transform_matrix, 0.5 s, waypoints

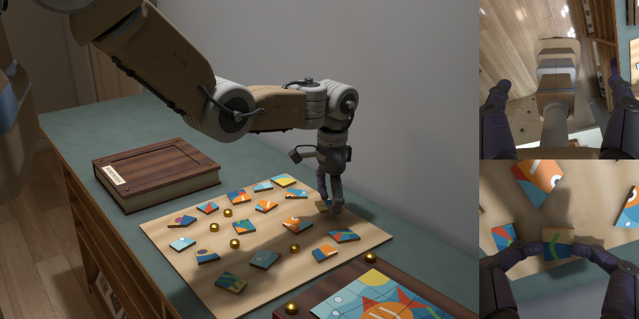R 195 -712 37, 0 0 -100, 99 -14 0, 30, tips 0 -25 131, 0 22 131. L 282 -31 330, 0 0 -100, 0 -100 0, 126, tips 0 75 146, 0 -74 147. Base. Camera -551 -323 551, 87 -23 -44, -27 -96 -3
right matrix: 0.136 0.991 0.000 0.195 0.991 -0.136 0.000 -0.712 0.000 0.000 -1.000 0.037; gripper: 0.030; thumb: 0.000 -0.025 0.131; index: 0.000 0.022 0.131
left matrix: 1.000 0.000 -0.002 0.282 0.000 -1.000 0.001 -0.031 -0.002 -0.001 -1.000 0.330; gripper: 0.126; thumb: 0.000 0.075 0.146; index: 0.000 -0.074 0.147
base: 0.000 0.000 0.000

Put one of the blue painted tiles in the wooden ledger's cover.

right matrix: -0.051 0.999 -0.003 0.292 0.999 0.051 -0.001 -0.545 -0.001 -0.003 -1.000 0.060; gripper: 0.015; thumb: 0.000 -0.018 0.128; index: 0.000 0.011 0.126
left matrix: 1.000 0.000 -0.001 0.282 0.000 -1.000 0.000 -0.030 -0.001 0.000 -1.000 0.330
